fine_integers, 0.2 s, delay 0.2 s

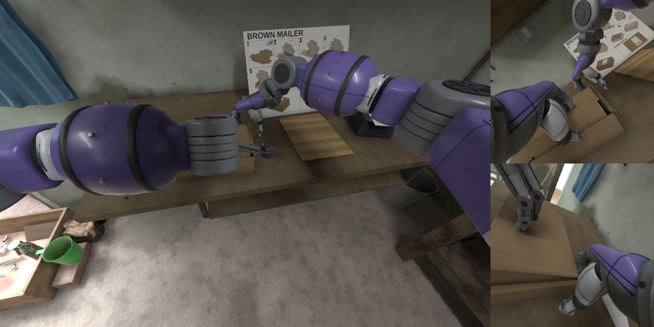R 656 -116 878, 0 0 -100, 64 77 0, 67, tips 15 6 125, 22 86 126, 4 88 125, -12 88 121. L 528 -35 930, 31 -2 -95, -95 7 -31, 46, tips 16 -19 124, 21 -79 125, 4 -82 125, -13 -77 122. Base. Camera 182 -15 1248, 66 -13 -74, -19 -98 0
65635,-11641,87753,10638,29552,-25,6663,1472,553,12459,2189,8596,12554,397,8836,12533,-1234,8842,12144,52772,-3471,93027,-19825,21235,-3362,4603,1586,-1933,12368,2149,-7888,12496,434,-8184,12548,-1284,-7747,12175,0,0,0

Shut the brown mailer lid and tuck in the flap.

65640,-11650,87775,10629,29550,-25,6672,1481,564,12462,2188,8609,12454,401,8850,12536,-1230,8858,12145,51877,-3403,90818,-20835,22287,-1527,6283,1462,-1000,12396,2029,-8556,12538,434,-8784,12448,-1282,-8464,12169,-8,3,0
